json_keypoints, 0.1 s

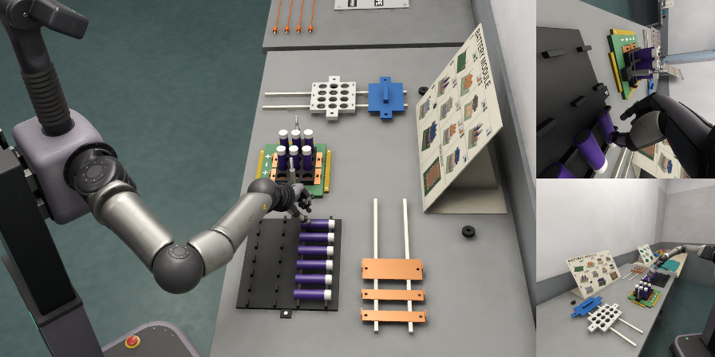R 465 -296 52, 38 -32 -87, 64 77 0, 14, tips 12 21 105, 13 58 105, 5 36 62, -8 34 55. Base. Camera -195 -1310 1263, 36 65 -67, 82 -56 -9
{"arm": {"points": [419.5, -257.6, 155.7, 454.7, -309.0, 51.7, 476.3, -283.2, 51.7], "thumb": [12.3, 21.0, 104.6], "index": [12.6, 58.1, 105.4], "middle": [5.5, 36.4, 61.9], "ring": [-8.3, 34.1, 55.2]}, "base": [0.0, 0.0, 0.000]}

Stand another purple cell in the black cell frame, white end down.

{"arm": {"points": [420.0, -257.6, 154.4, 455.1, -308.9, 50.4, 476.7, -283.3, 50.4], "thumb": [12.4, 20.4, 104.6], "index": [12.6, 58.5, 105.4], "middle": [5.4, 36.5, 62.1], "ring": [-8.4, 34.0, 54.7]}, "base": [0.0, -0.3, 0.000]}
